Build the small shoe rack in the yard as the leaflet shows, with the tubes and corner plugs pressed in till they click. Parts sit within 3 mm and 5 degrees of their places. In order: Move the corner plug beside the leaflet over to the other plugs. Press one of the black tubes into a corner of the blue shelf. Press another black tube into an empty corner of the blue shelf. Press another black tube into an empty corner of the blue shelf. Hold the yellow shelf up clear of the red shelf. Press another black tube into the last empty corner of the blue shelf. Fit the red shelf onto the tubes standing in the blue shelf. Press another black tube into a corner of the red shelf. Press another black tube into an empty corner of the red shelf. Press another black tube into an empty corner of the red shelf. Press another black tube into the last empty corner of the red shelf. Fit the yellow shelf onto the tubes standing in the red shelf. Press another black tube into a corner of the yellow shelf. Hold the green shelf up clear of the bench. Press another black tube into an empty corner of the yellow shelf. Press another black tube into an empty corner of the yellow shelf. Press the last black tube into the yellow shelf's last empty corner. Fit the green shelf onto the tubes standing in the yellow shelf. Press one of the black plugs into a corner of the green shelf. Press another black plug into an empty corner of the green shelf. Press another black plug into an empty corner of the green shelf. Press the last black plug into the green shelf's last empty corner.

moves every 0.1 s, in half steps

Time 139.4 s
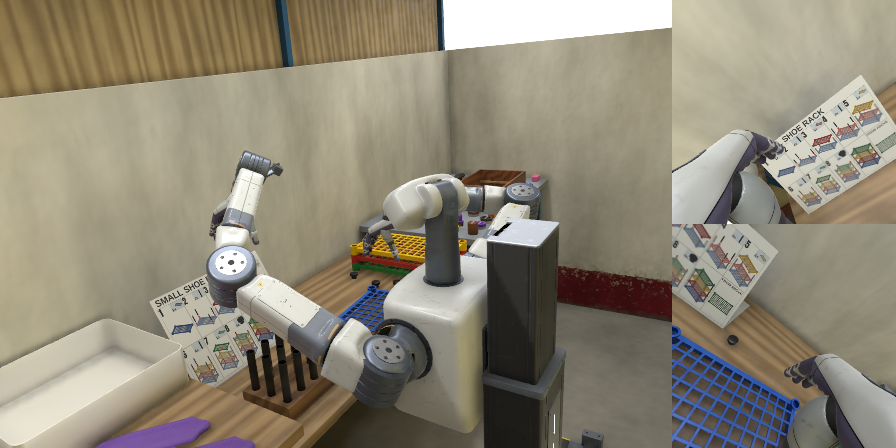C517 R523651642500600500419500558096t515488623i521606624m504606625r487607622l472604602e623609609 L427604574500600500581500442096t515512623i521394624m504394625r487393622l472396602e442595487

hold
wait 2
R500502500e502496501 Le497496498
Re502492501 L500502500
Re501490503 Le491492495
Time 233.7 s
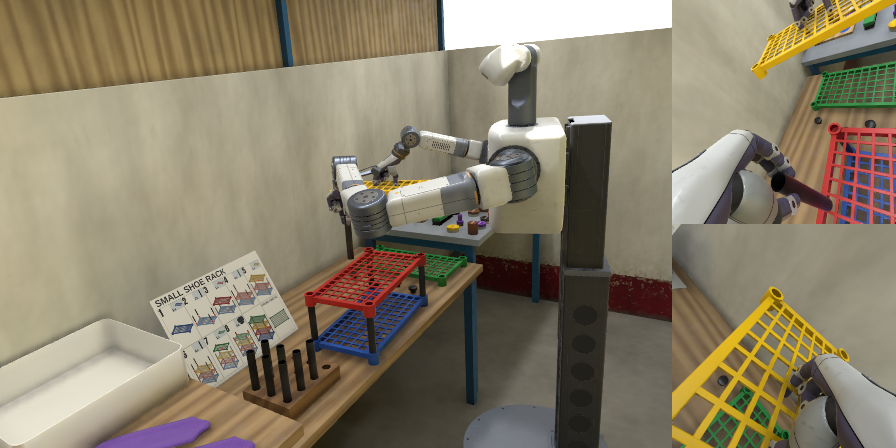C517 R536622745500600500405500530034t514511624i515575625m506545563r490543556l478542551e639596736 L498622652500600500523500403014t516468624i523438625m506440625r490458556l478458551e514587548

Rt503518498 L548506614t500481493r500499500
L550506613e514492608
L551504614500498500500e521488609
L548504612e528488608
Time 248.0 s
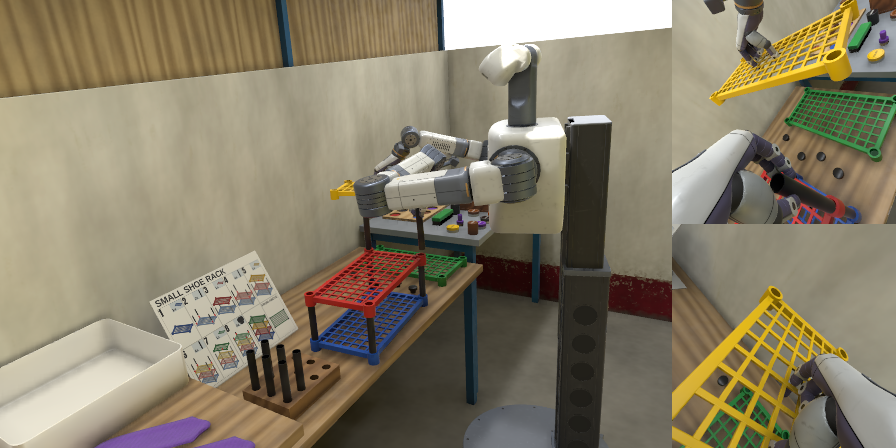C517 R537622745500600499405500530034t514511624i516575625m506545563r490543556l478542551e639596736 L557626666500600501544501410014t515469624i524439625m506441625r490458556l478459551e518584576

L499526496504500499500
L500524497
L501524499e501508499
L500524500
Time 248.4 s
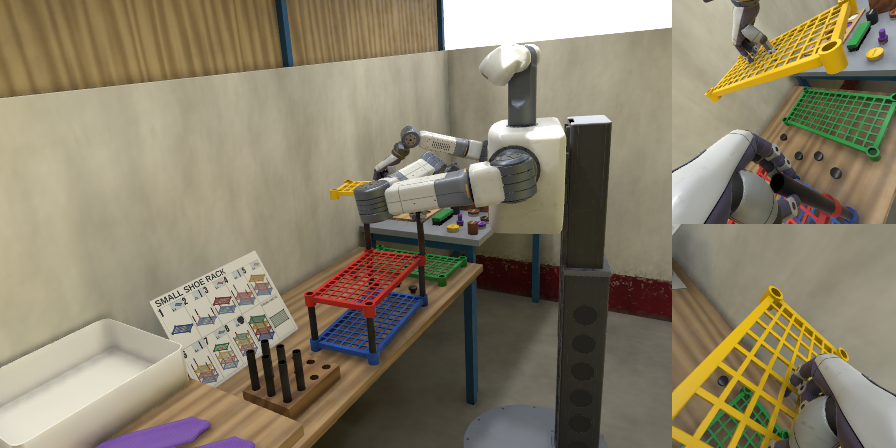C517 R536622745500600499405500530034t515511624i516575625m506545563r490543556l478542551e639596736 L557630666501600503544502410014t515469624i524439625m506441625r490458556l478459551e518587575

L500520500
L499516499t500483494i499509497m500508496r500499500
Rt503517498 L500516497499500499500t500482494
Li498509497
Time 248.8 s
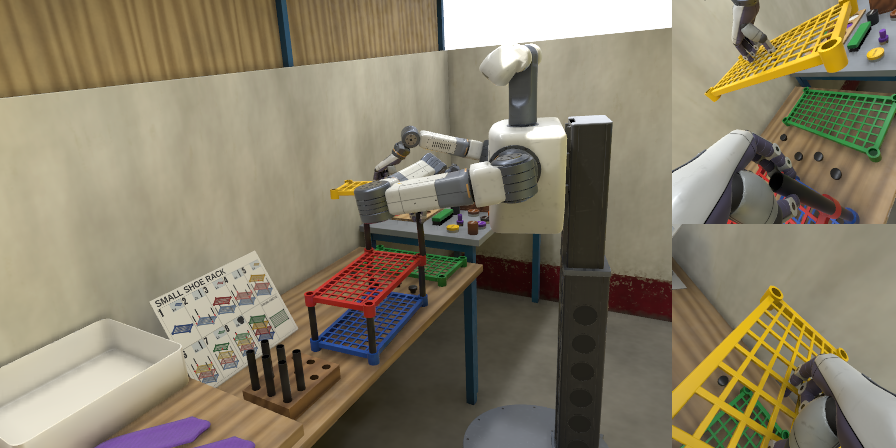C517 R537622745500600500405500530034t515511624i516575625m506545563r490543556l478542551e639596736 L557631666500600503544503410014t515469623i524440625m506441624r490457556l478459551e518588575

hold
L499512499
L499500499
L499486499
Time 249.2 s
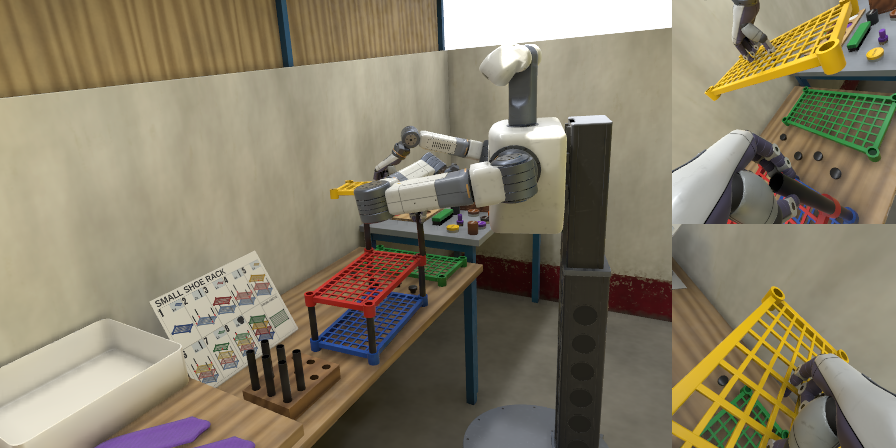C517 R537622745500600500405500530033t516512624i516575625m506545563r490543556l478542551e639596736 L557630666501600503544502410014t515469623i523439625m506441624r490457556l478459551e518588574

L500474500
L500466500t501486496i499508497m500507497
L501476499t501489497i499506498m500506498
hold
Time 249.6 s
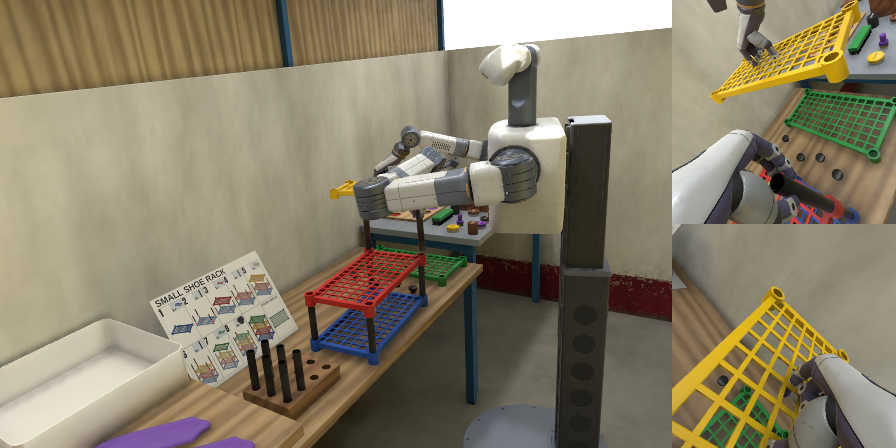C517 R537622745500600500405500530033t516512624i516575625m506545563r490543556l478542551e639596736 L558626666501600502544502410015t515469624i524440625m507441624r490457556l478459551e518585575

L500498500
hold
hold
L501508501501500504500
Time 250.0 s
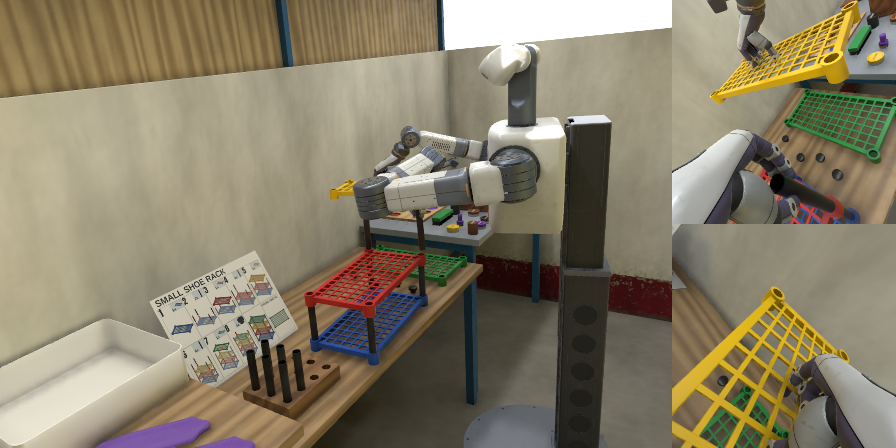C517 R536622745500600499405500530033t516512624i516575625m506545563r490543556l478542551e639596736 L557626666501600502544502410015t515470624i524440625m507441625r490457556l478459551e518585575

L501516501503500509500
L501520501501500507500
L501520501
L501524501
